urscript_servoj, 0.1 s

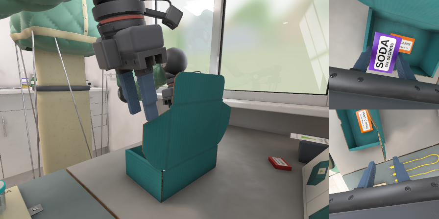R joints 39 26 -49 92 58 -90 -43, 767 -60 957, -5 29 -96, 100 0 -5, 39. L joints 3 4 -11 108 2 -96 12, 666 173 868, 24 1 -97, 0 -100 0, 52. Torso joints 922. Base. Camera 988 -216 1004, -72 68 -17, 68 73 2
servoj([0.6745, 0.4504, -0.8559, 1.6139, 1.0197, -1.5742, -0.7503]) # right
rq_move(165) # right
servoj([0.0585, 0.0740, -0.1948, 1.8858, 0.0291, -1.6828, 0.2111]) # left
rq_move(134) # left
set_torso([0.922])
set_base([0.000, 0.000, 0.0000])

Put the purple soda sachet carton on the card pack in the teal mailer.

servoj([0.6746, 0.4502, -0.8560, 1.6131, 1.0196, -1.5739, -0.7508]) # right
servoj([0.0872, 0.0331, -0.2381, 1.8455, -0.0062, -1.6766, 0.2378]) # left
rq_move(141) # left
set_base([0.000, 0.000, -0.0002])
